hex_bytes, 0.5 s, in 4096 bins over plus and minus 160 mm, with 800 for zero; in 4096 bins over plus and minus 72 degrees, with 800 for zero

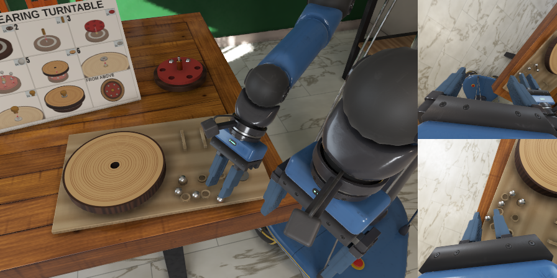R 16 520 390, -37 88 -31, -66 -1 75, 29. L 114 373 202, -13 99 2, -62 -10 78, 94. Base. Camera 584, -1 70 71, 100 1 0

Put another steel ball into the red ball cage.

8087DE8178067FF7FBB17800800800800800800000800800800
